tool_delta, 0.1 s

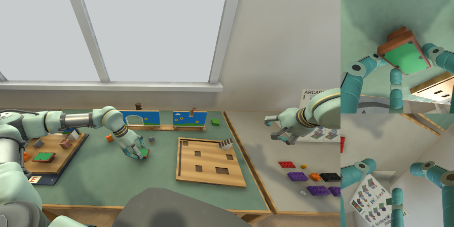R 437 360 356, 23 80 55, -3 -56 83, 49, tips 0 -41 146, 25 15 147, -24 14 147. L -158 548 353, 36 93 -11, 29 0 96, 40, tips 0 46 147, 15 -11 150, -15 -11 150. Base. Camera 589, 0 63 78, 100 0 0

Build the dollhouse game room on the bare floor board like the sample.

R500500500500500500499t500500500i500500500m500500500 L491500478500500500485t500487498i499506499m502508498 B500500500
